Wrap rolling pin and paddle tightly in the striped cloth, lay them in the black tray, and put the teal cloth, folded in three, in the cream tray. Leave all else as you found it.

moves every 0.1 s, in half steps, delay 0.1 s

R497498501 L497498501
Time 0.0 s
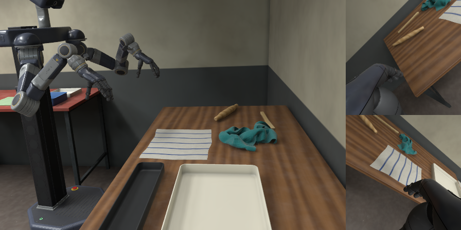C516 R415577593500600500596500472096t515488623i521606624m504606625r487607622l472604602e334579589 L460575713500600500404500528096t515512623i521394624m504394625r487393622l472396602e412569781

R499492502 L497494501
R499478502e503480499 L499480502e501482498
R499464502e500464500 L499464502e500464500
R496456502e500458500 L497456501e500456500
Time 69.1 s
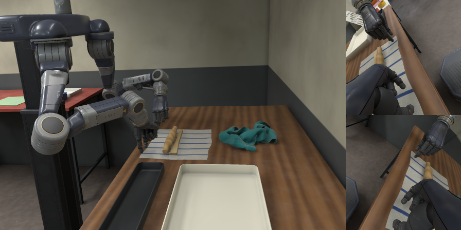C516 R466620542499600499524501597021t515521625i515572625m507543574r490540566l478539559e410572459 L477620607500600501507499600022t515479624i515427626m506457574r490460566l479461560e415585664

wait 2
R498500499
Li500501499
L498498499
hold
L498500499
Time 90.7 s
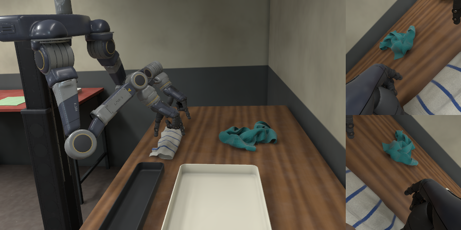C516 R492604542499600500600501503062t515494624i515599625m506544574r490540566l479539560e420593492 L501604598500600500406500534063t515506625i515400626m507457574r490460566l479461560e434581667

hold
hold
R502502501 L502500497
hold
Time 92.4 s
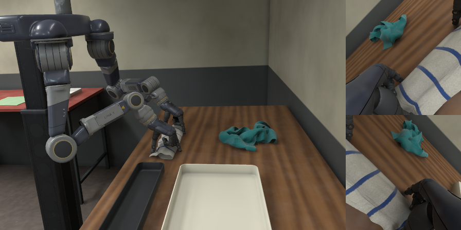C516 R488622543500600500600500504064t515493624i515600625m506544574r490540566l479539560e401597499 L496622598500600500406500534048t515496626i515410628m506457571r490460563l479461557e422582668

Rt500503500 Lt500508498i499492498
Rt500505500i500497500 L498500499t500500499i500500499
Rt500505500 Lt500496500
Rt500505500i500497500 Lt500496500i500504500
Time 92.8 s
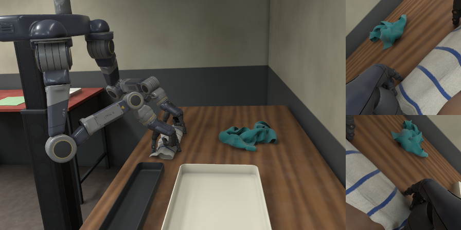C516 R488622543500600500600500504059t515497624i515598626m506544574r490540566l479539560e401597499 L496622598500600500406500534059t515503625i515403626m506457575r490460566l479461559e422582668

Rt500505500i500496500 Lt500496500i500504500
Rt500505500 Lt500496500i500505500
Rt500505500i500496500 Lt500496500i500504500
Rt500505500i500497500 Lt500496500i500504500
Rt500505500i500497500 Lt500496500i500504500
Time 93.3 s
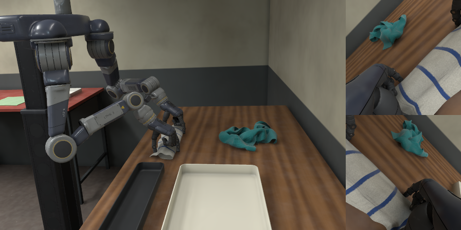C516 R488622543500600500600500504050t515503624i515593626m506544574r490540566l479539560e401597499 L496622598500600500406500534051t515498625i515408626m506457575r490460566l479461559e422583668

Rt500505500i500497500 Lt500496500i500504500
Rt500504500i500497500 Lt500496500i500504500
Rt500504500i500497500 Lt500496500i500504500
Rt500504500i500497500 Li500504500
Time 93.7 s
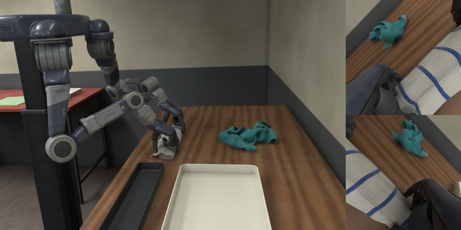C516 R488622543500600500600500504042t515509624i515589626m506544574r490540566l479539560e401597499 L496622598500600500406500534043t515493625i515413626m506457575r490460566l479461559e422583668

Rt500504500i500497500 Lt500497500i500504500
Ri500497500 Lt500497500i500504500
Rt500503500i500497500 Lt500497500i500504500
Rt500503500i500496500 Lt500497500i500505500
Lt500497500i500505500
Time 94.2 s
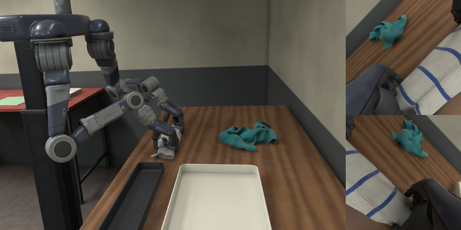C516 R488622543500600500600500504037t515513624i515586626m506544574r490540566l479539560e401597499 L496622598500600500406500534037t515489625i515418626m506457575r490460566l479461559e422582668

Rt500503500i500496500 Lt500497500i500505500
Lt500497500i500505500
Ri500496500 Lt500496500i500506500
Rt500499500 Lt500496500
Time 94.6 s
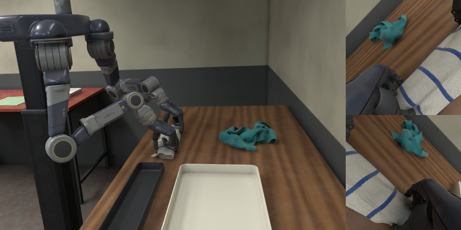C516 R488622543500600500600500504036t515514625i515585626m506544574r490540566l479539560e401597499 L496622598500600500406500534031t515486625i515423626m506457575r490460566l479461559e422582668

Lt500495500i500506500
Ri500496500 Li500507500
Ri500496500 Lt500495500
Ri500496500 Lt500495499i500508499
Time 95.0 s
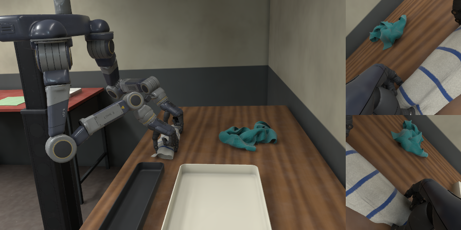C516 R488622543500600500600500504036t515512625i515583626m506544574r490540566l479539560e401597499 L496622598500600500406500534028t515483625i515425626m506457575r490460566l479461559e422582668

Ri500496500 Lt500494500i500510499
Ri500495500
Rt500502500i500498500 Lt500497500i501505499
Rt501510499i501492499m500500498r500500499l500500498 Lt500490498i502512497m500500498r500500499l500500499
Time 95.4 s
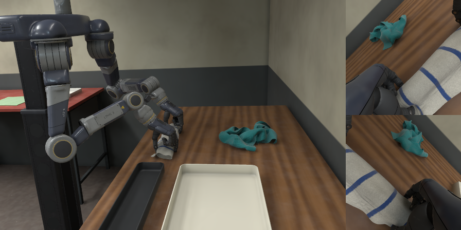C516 R488622543500600500600500504036t515511625i515580626m506544574r490540566l479539560e401597499 L496622598500600500406500534022t515480625i514430626m506457575r490460566l479461559e422582668

Rt501517498i502485498m500500497r500500497 Lt501483496i503518495m500500497r500500497l501500497
Rt501519497i502482497m500500497l501500497 Lt501481495i503520494m500500497
Rt501517497i502484497m500500497r500500497 Lt500491498i501509498m500500497r500500497
Rt500514497i501486497m500500497r500500497l501501498 Lt500497500i500504500m500500497r500500497l501500497
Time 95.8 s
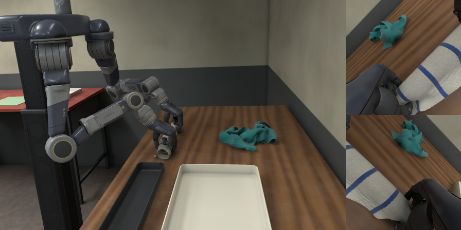C516 R488622543500600500600500504020t516523623i516571625m506544571r490540564l479539558e401597499 L496622598500600500406500534010t516473623i516439624m506457572r491460564l479461557e422583668

R498498499m500500497r500500497l500500498 L498496499m500500497
R498472499t500514497i501485497m500500497r500500497l500500498 L498472499t500496500i501506499m500500497r500500497
R497442498m500500497r500500497l500500498e520502513 L499442502t500494499i501507498m500500497r499500497l500500498
R496426499t500515497i502484496m500500497l500501498e552492479 L499422502t500493499m500500497
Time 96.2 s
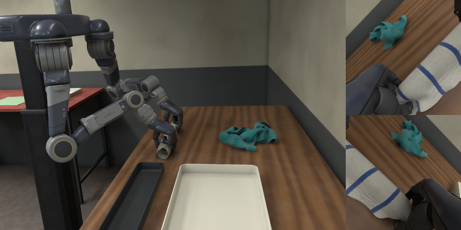C516 R488618543499600500600501504018t516524623i515570625m506544567r490540560l479540555e403598502 L496618598499600500406500534010t516473624i516439625m507457568r491460560l480461554e424582668

R498416499m500500497r500501498l500501498e579482456 L498416499t500491498i501509497m500500497r499499498l500499498
R499432497t500516497m500500497l500501498e570480462 L498434499t499490498i501511497m500500497r500499498
R498468499i502483496m500501498r499501498l500501498e535490482 L498468499t500488497i502512496m500499498l500499499
Rr499501499e508498495 Lt500486496i502514495m500499498r500499499l500499499
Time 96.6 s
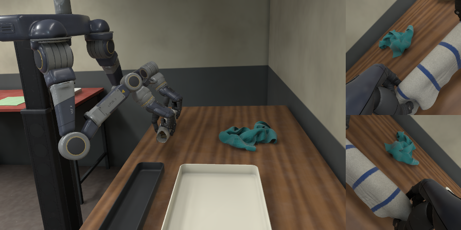C516 R488603543500600500600500504018t516524624i515570625m506544564r491541558l479541553e414595495 L496603598500600500406500534010t516473624i516439625m507456565r490460558l479460552e430582667

Rt500517496 Lt500484496i502516495m500499499
Ri503482496r500502499 Lt500483495r500499499l500499499
Li503517494r500499499
Lt500482495
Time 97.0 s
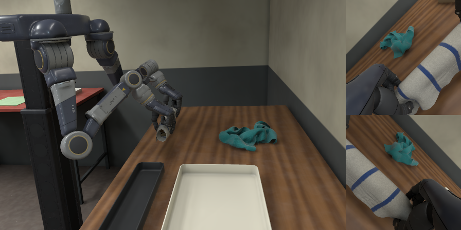C516 R488603543500600500600500504018t516525624i515570625m506545563r490542557l478542551e415595495 L496602599500600500406500534010t516472624i515440625m507455563r490459557l478459551e430581667

R497498498t500517496i502481495 Li503518494r499498499
R497496498
hold
Lt500481495
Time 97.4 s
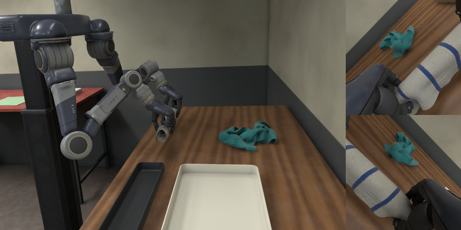C516 R488602543500600500600500504018t516525624i515570626m506545563r490543556l478542551e416595495 L496603598500600500406500534010t516473624i516440626m507455563r490457556l478458551e431582667

Li503518493
hold
R497500491t500518495 L497498493i503519493
R489500455 L490498457
R481498416 L481498419
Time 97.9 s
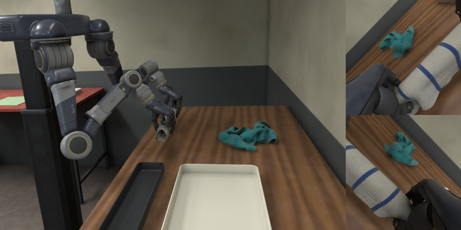C516 R488603542500600500600500504018t516525624i515570626m506545563r490543556l478542551e415595495 L496603598500600500406500534010t516472625i515440626m507455563r489457556l478458551e431582667

R475498395e408524579 L475498398
R474498393e428520608 L475498395
R475500395498500499500e463508593 L475500398e569510423
R477500397 L478500398e568502420
